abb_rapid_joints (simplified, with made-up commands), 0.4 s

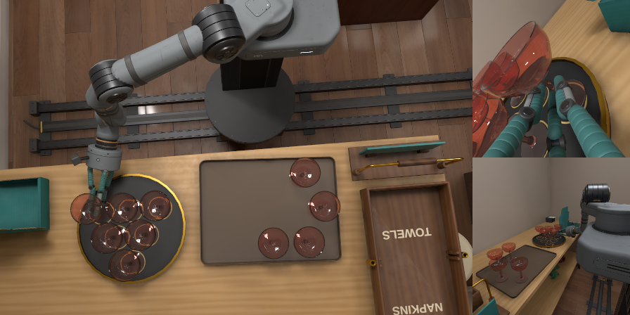R joints 54 20 95 77 98 79 -15, 520 -544 908, 91 -27 -32, -29 -96 0, 16. Torso joints 910. Base. Camera 617 -128 2253, -17 2 -99, 8 100 1
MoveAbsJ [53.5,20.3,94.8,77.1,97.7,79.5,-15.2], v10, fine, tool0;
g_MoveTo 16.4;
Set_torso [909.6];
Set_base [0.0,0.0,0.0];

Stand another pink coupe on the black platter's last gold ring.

MoveAbsJ [53.1,20.1,96.3,75.8,98.4,79.5,-15.5], v30, fine, tool0;
g_MoveTo 0.0;
Set_base [0.0,0.1,0.0];
